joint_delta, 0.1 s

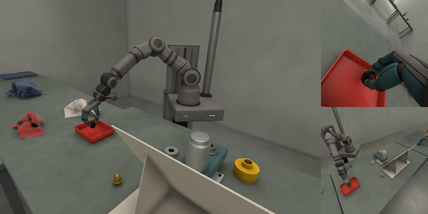R joints 101 47 37 88 -42 19 14, 251 -527 917, 0 0 -100, 51 -86 0, 17, tips 13 24 104, 19 53 106, 4 53 105. Torso joints 577. Base. Camera 1006 -305 1308, -91 13 -38, 13 99 3

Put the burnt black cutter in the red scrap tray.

R483516475499490477512485t502516495i499488496m500495498 B500500500
